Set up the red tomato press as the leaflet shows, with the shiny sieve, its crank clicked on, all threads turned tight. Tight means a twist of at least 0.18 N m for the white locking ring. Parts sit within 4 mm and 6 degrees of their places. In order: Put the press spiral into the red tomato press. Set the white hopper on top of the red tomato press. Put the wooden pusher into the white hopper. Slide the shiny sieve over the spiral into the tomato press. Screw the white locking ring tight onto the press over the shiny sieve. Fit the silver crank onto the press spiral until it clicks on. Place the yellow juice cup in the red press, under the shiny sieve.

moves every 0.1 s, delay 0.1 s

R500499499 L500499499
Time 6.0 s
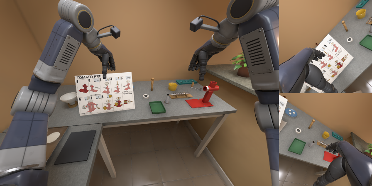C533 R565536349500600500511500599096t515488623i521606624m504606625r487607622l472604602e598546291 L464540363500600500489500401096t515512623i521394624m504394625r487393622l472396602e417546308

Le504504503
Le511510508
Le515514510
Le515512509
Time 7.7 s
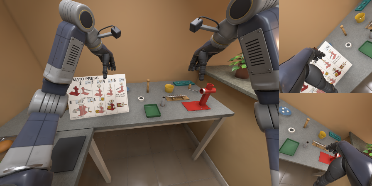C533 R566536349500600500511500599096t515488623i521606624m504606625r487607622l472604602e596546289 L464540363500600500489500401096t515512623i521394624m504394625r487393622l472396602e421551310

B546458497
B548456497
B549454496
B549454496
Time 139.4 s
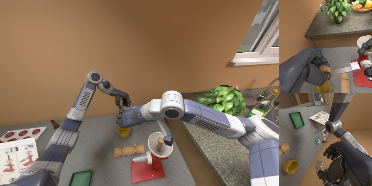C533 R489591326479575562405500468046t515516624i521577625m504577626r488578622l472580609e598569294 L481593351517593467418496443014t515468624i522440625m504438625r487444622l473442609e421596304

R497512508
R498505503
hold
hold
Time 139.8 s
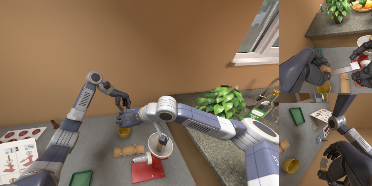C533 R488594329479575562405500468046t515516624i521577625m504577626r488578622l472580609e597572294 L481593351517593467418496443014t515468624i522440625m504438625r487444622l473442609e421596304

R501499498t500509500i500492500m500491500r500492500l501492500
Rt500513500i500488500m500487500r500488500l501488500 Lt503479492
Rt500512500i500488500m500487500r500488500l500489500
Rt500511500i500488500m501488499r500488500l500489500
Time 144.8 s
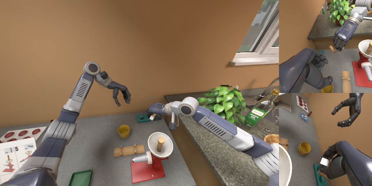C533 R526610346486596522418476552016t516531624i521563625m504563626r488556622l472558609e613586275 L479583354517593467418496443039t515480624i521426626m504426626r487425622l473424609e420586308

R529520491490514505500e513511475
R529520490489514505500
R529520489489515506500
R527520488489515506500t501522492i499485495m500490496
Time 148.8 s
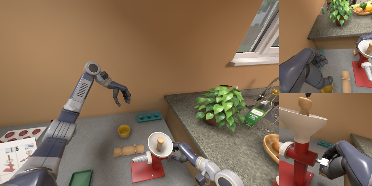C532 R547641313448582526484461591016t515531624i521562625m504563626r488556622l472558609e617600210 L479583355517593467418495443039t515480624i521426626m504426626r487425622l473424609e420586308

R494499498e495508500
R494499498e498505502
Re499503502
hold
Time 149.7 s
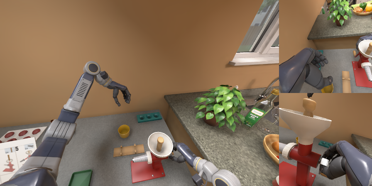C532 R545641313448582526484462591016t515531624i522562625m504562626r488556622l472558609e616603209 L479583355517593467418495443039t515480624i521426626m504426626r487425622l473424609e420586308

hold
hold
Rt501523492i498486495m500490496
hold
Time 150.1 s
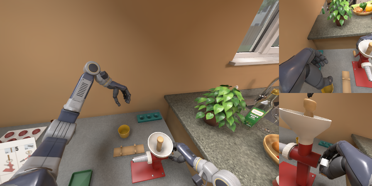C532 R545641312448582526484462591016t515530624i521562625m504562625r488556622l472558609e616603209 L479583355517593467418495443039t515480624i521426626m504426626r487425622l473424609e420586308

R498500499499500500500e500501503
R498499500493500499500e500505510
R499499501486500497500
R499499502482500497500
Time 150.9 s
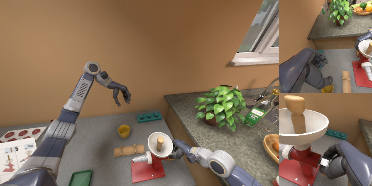C533 R545641313453588494483498599016t515530624i521562625m504562626r488556622l472558609e619604226 L479583355517593467418495443039t515480624i521426626m504426626r487425622l473424609e420586308

Rt500499500i500501500m500501500r500501500l500501500
Rt500498500i500502500m500502500r500503500l500503500
Rt500497500i500503500m500503500r500504500l500504500
R499500499t500496500i500504500m500504500r500505500l500505500
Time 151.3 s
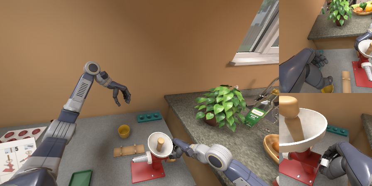C532 R545640313454588491483501599023t515527625i521565626m503565626r488560622l472561609e619603228 L479583354517593467418496443039t515480624i521426626m504426626r487425622l473424609e420586308

Rt500496500i500506500m501506500r500510500l500511500
Ri500504500m501504500r500510500l500509500
Rm500502499r500507500l500507500
hold
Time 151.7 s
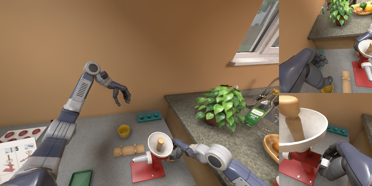C533 R544641313454588491483501599031t514524624i521570626m504570626r488569622l472570609e619604228 L479583355517593467418495443039t515480624i521426626m504426626r487425622l473424609e420586308

R502499499
R514500500500500503500t501500500
R525501499500501506500
R521501490500501505500
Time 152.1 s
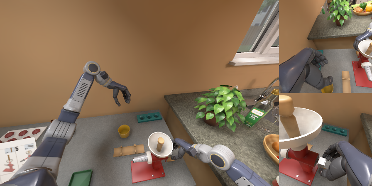C533 R550641313450586492484500599031t515524624i521570626m504570625r488570622l472572610e620602223 L479583355517593467418495443039t515480624i521426626m504426626r487425622l473424609e420586308

R511502482
R503501486
R500500494
hold
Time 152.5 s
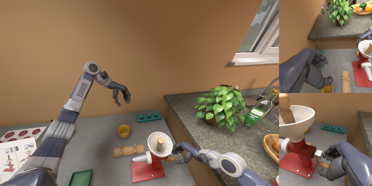C532 R553641309448585492484500599031t515524624i521570626m504570625r488570622l472572610e619602217 L479583355517593467418496443039t515480624i521426626m504426626r487425622l473424609e420586308

hold
R499500499
hold
R498499498
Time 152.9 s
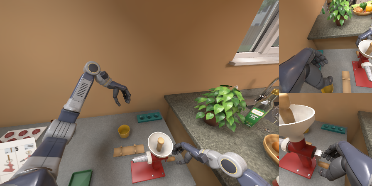C533 R553641308448585492484500599031t515524624i521570626m504570625r488570622l472572610e619601216 L479583355517593467418495443039t515480624i521426626m504426626r487425622l473424609e420586308

R497499498
R495500498
R494500498
R492500498i501500500
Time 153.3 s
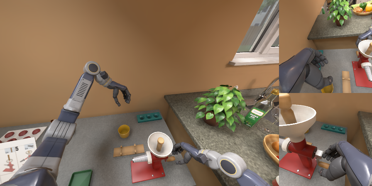C532 R552641308448585492485500599030t515524624i520569625m504570625r488570622l472572610e618602217 L479583355517593467418495443039t515480624i521426626m504426626r487425622l473424609e419586308

R491500497
R489500496499499501500
R487500496
R486500495
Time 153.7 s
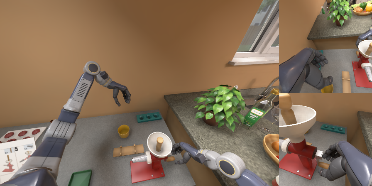C533 R550641309448585493486500599030t515524624i519568625m504570625r488570622l472572610e617602217 L479583355517593467418495443039t515480624i521426626m504426626r487425622l473424609e418586308

R484500494i502502501
R482500494i503503501
R481500494
R480501494i504503502
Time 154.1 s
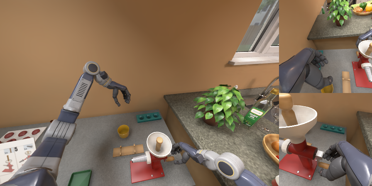C533 R549641308449586494487500599030t515524624i518568624m504570625r488570622l472572610e616603217 L478583355517593467418495443039t515480624i521426626m504426626r487425622l473424609e418586308

R478501493
R496499499500500500500i505504502
hold
Ri505504501
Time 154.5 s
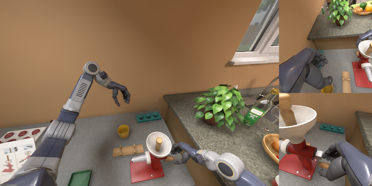C532 R551641309450586495489499599030t515524624i521567625m504570625r488570622l472572610e617603217 L478583355517593467418495443039t515480624i521426626m504426626r487425622l473424609e418586308

Ri504505501
hold
R492499497500498501500i504506501
hold
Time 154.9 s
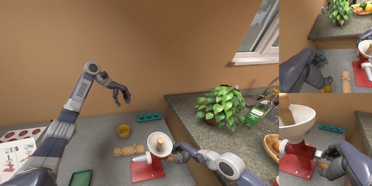C533 R551641309450586494488500599030t515524624i522568625m504570625r488570622l472572610e617603217 L479583355517593467418495443039t515480624i521426626m504426626r487425622l473424609e418586308

R496498498i503506501
R501497500i502506501
R502493504
R502488507i501504501
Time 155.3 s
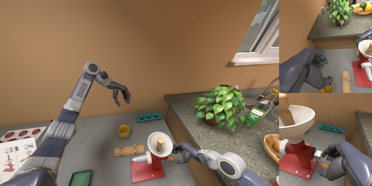C532 R553639310449586494487500599033t515524624i524573626m504570625r488570622l472572610e619602217 L479583355517593467418496443039t515480624i521426626m504426626r487425622l473424609e420586308

R499485510i500501500
R495486512i497497499
R495490509i497495499
hold
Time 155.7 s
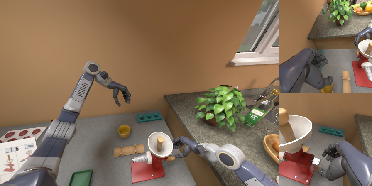C533 R551635314449586494487500599032t515524624i522571626m504570625r488570622l472572610e620601224 L479583355517593467418495443039t515480624i521426626m504426626r487425622l473424609e419586308

R499499499i499498500
hold
hold
hold
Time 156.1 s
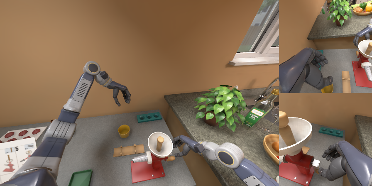C532 R551635314449586494487500599031t515524624i521569626m504570625r488570622l472572610e620601224 L479583355517593467418495443039t515480624i521426626m504426626r487425622l473424609e420586308

hold
R500500499
R500500499
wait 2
R491505496503498501500
R483510493505497503500
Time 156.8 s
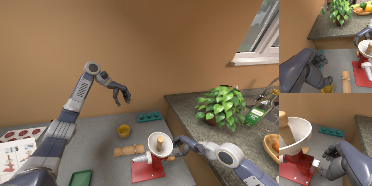C532 R550636314449586494486498599031t515524624i521569626m504570625r488570622l472572610e620602223 L479583355517593467418495443039t515480624i521426626m504426626r487425622l473424609e419586308

R483512494504498502500
R488512497502499501500
R494508499
hold
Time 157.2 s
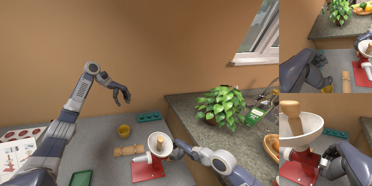C532 R545640313447585497484494599031t515524624i521569626m504570625r488570622l472572610e617606222 L479583355517593467418495443039t515480624i521426626m504426626r487425622l473424609e420586308

R500500499
Rt500504500i500495500m500496500r500496500l500496500
Rt500511500i500494500m500489500r500489500l500489500
Ri500494500l500494500
Rt500505500i500494500m500495500r500494500l501494500
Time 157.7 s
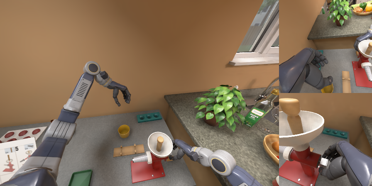C532 R545641313447585497484494599020t515530625i521565626m504564626r488563622l472565610e617606222 L479583355517593467418495443039t515480624i521426626m504426626r487425622l473424609e420586308

Rt500506498i500496499m501498499r500496500l501496500
Rt502520493i499490496m501494497
Rt503531487i499484494m501491496
R501499499t504534485i499482493m500490495
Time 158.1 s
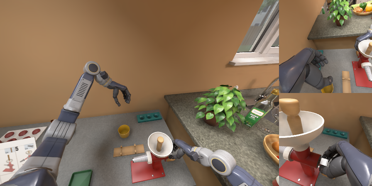C533 R545641313447585496484494599017t515531624i521563625m504563626r488558622l473560610e617606221 L479583355517593467418495443039t515480624i521426626m504426626r487425622l473424609e420586308

R503499500499500500500i499481493m500488495l500499500
R504499500i499480492r500499500
R504500500499500499500
hold
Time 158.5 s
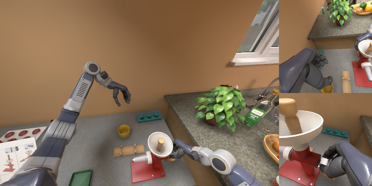C532 R545641313447585495483495599016t516533624i520564626m503564626r488557622l473559610e617606222 L479583355517593467418496443039t515480624i521426626m504426626r487425622l473424609e420586308

hold
hold
R501500499500500500500
Rt502531486i500480493
hold
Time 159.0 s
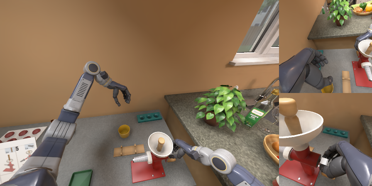C532 R545641313447585494483496598016t516533624i521564626m503564626r488556622l473559610e617606222 L479583355517593467418496443039t515480624i521426626m504426626r487425622l473424609e420586308

hold
R500499499
hold
hold
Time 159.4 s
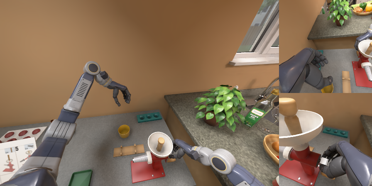C532 R545641313447585495483496599016t516533624i522564626m503564626r488556622l473559610e617606222 L479583355517593467418495443039t515480624i521426626m504426626r487425622l473424609e420586308

hold
Rt502530487i498481493
Rt501515495i499491497m501494498
Rt500499500i501500500m500501500
Rt500498500i501502500m500502500r500502500l500502500
Rt500498500i500503500m500503500r500504500l500504500
Rt500497500i500504500m500504500r500505500l500505500
